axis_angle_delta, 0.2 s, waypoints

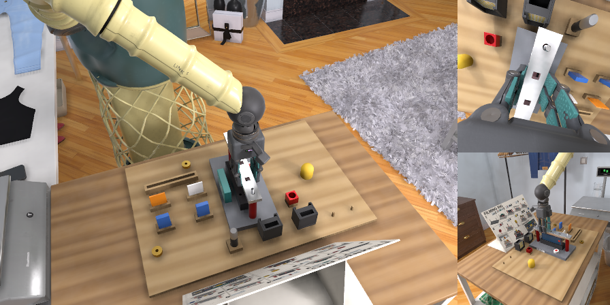R 728 -21 142, 0 0 -100, -32 -95 0, 36. Base. Camera 1249 -379 894, -59 35 -73, 55 83 -4

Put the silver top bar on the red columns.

position: 0.0 0.1 -0.1; gripper: 4.6
base: 0.0 0.0 0.0
